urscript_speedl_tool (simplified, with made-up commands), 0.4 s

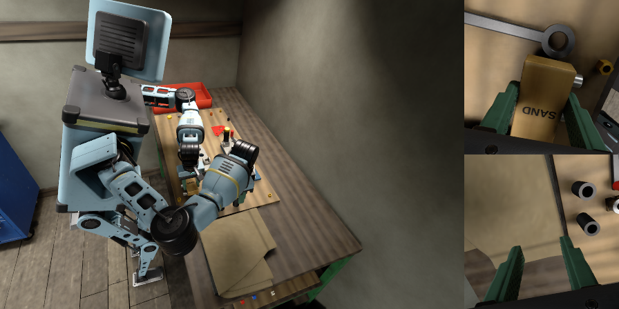R 84 699 558, 1 100 0, -34 0 94, 41. L -113 850 718, 0 100 0, -93 0 -36, 49. Base. Camera 903, 6 67 74, 100 -9 0

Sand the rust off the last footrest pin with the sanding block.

right: speedl(in_tool([0.000, 0.000, 0.000, 0.00, 0.00, 0.00]), a=5)
right: rq_move(159)
left: speedl(in_tool([-0.033, 0.000, 0.000, 0.00, 0.00, 0.00]), a=5)
left: rq_move(165)
set_base([0.000, 0.000, 0.000])
